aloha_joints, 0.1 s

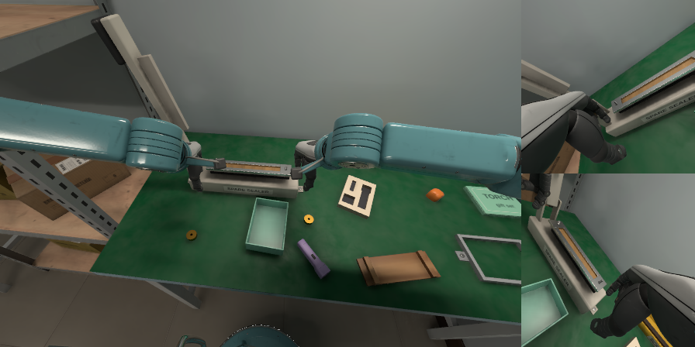R joints 89 37 -86 120 47 -80 72, 489 -85 129, 0 0 -100, 97 23 0, 32, tips 15 15 125, 15 81 126, 6 44 74. L joints 111 44 -111 128 51 -81 105, 474 176 129, 1 0 -100, -97 -23 -1, 31, tips 15 -15 125, 15 -79 126, 6 -44 74. Torso joints 280. Base. Camera 157 4 513, 66 3 -75, 5 -100 0
[1.932, 0.763, -1.943, 2.238, 0.896, -1.419, 1.825, 0.33, 0.015, -0.015, 0.125, 0.015, -0.079, 0.126, 0.006, -0.044, 0.074, 1.552, 0.637, -1.503, 2.095, 0.825, -1.394, 1.263, 0.33, 0.015, 0.015, 0.125, 0.015, 0.081, 0.126, 0.006, 0.044, 0.074, 0.280, 0.000, 0.000, 0.000]

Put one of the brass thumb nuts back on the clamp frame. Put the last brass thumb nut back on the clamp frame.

[1.923, 0.753, -1.936, 2.392, 0.933, -1.614, 2.084, 0.32, 0.015, -0.014, 0.125, 0.015, -0.076, 0.126, 0.005, -0.043, 0.074, 1.537, 0.763, -1.514, 2.222, 0.845, -1.295, 1.140, 0.28, 0.016, 0.021, 0.124, 0.016, 0.074, 0.125, 0.006, 0.043, 0.074, 0.281, 0.000, 0.000, 0.000]
